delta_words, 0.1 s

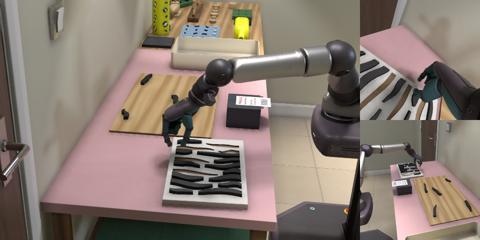R 4 707 1359, 1 100 0, -100 1 2, 12, tips 15 28 125, 15 65 126, 6 43 74, -10 40 66, -22 39 59. Base. Camera 774, 1 42 91, 100 -2 0

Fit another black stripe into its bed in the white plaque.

R left 36 up 6 away 63 ccw 1 close 1t500501500i500500500m500500500r500500500l500500500 B500500500
